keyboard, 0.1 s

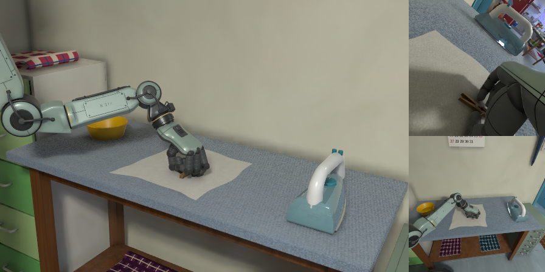R -38 562 1236, 0 100 0, 86 0 -51, 13, tips 22 33 128, 23 79 130, 8 53 90, -13 48 80. Camera 560, 1 33 94, 100 -2 0

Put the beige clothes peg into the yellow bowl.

> x6 thumb 0 2 0 index 0 -1 0
